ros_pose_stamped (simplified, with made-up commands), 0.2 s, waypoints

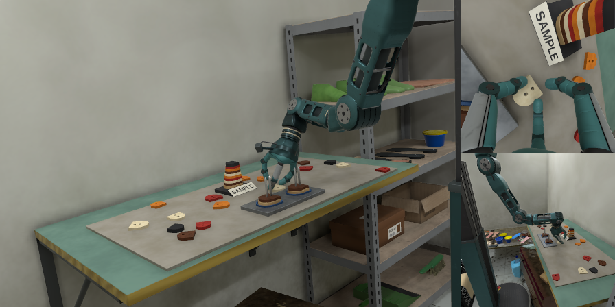R 558 -40 35, 50 7 -87, 55 -79 25, 40, tips 0 -30 152, 20 11 150, -28 16 153. Base. Camera -428 905 409, 77 -61 -20, -64 -76 -11
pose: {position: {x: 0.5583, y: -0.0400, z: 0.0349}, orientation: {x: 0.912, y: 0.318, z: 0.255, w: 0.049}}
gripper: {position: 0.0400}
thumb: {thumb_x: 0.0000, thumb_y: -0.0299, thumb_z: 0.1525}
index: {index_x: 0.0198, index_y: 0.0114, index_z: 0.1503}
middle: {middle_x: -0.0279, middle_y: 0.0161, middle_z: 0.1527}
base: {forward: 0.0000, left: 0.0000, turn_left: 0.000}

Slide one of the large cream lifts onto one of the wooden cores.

pose: {position: {x: 0.5584, y: -0.0398, z: 0.0332}, orientation: {x: 0.912, y: 0.318, z: 0.255, w: 0.050}}
gripper: {position: 0.0230}
thumb: {thumb_x: 0.0000, thumb_y: -0.0219, thumb_z: 0.1503}
index: {index_x: 0.0172, index_y: 0.0100, index_z: 0.1497}
middle: {middle_x: -0.0185, middle_y: 0.0105, middle_z: 0.1498}
base: {forward: 0.0000, left: 0.0000, turn_left: -0.001}
